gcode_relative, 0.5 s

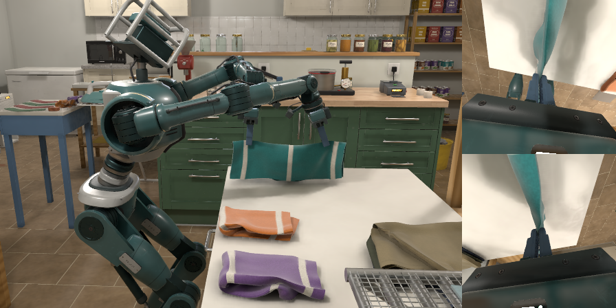R 645 15 948, 36 -1 -93, 0 100 -1, 4. L 385 15 949, -6 0 -100, -1 -100 0, 4. Base. Camera 393 -1391 1312, -5 96 -28, 100 5 0

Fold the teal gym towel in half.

T1 G91 G1 X1.7 Y-5.0 Z-6.9 A1.0 B0.1 C-0.2 S2.4
T2 G91 G1 X-0.6 Y-6.2 Z-6.6 A1.0 B0.1 C0.3 S2.2
